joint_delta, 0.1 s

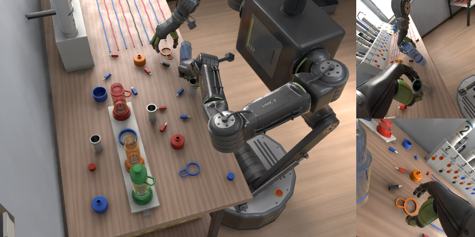R joints 92 123 -128 135 32 -36 49, 243 -430 29, 0 1 -100, 98 -18 0, 60, tips 15 9 124, 24 84 125, 6 85 125, -10 40 66, -21 39 59. L joints 83 5 -102 115 60 -49 30, 252 -157 89, 0 0 -100, -1 100 0, 31, tips 15 -24 124, 24 -71 125, 6 -69 125, -10 -40 63, -21 -40 57. Torso joints 413. Base. Camera 700 644 1120, -25 -53 -81, -90 43 0

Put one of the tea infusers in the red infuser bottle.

R498500503501502499499501t499501500i500501500m500500500r500500500l500500501 L549503529495562492499485t501490498i499505499m500506498r500500497l500500499 T499 B500500500
